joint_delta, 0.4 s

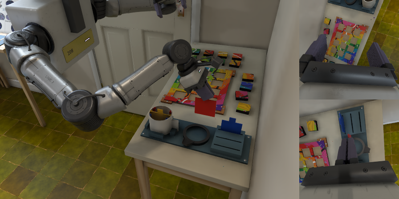R joints 73 25 -62 87 -136 87 50, 685 -132 202, 59 0 -81, 1 -100 0, 2. L joints 74 46 -38 124 -92 90 -13, 460 162 365, 41 -54 -74, -91 -20 -36, 94. Torso joints 252. Base. Camera 803 -767 697, -36 70 -62, 91 40 -8

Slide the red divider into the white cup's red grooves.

R459560505732503609623498
